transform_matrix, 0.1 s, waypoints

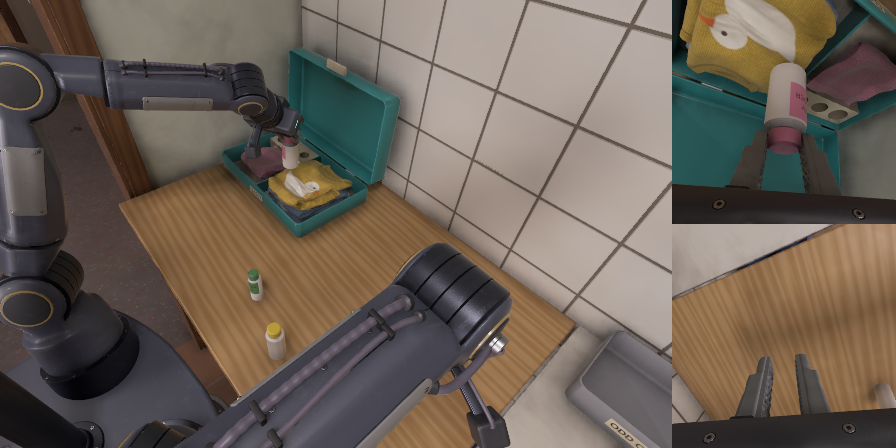R 365 -362 211, 26 3 -97, -90 38 -23, 20. L 610 182 189, 59 24 -77, -36 93 1, 28. Base. Camera 125 -417 670, 52 48 -71, 70 -72 3
right matrix: -0.359 -0.897 0.258 0.365 -0.925 0.379 0.032 -0.362 -0.127 -0.227 -0.966 0.211; gripper: 0.020
left matrix: -0.723 -0.362 0.589 0.610 -0.272 0.932 0.239 0.182 -0.636 0.013 -0.772 0.189; gripper: 0.028
base: 0.000 0.000 0.000

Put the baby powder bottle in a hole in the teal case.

right matrix: -0.359 -0.897 0.257 0.365 -0.925 0.379 0.033 -0.362 -0.127 -0.226 -0.966 0.211
left matrix: -0.677 -0.470 0.566 0.647 -0.356 0.883 0.307 0.216 -0.644 0.006 -0.765 0.179; gripper: 0.025
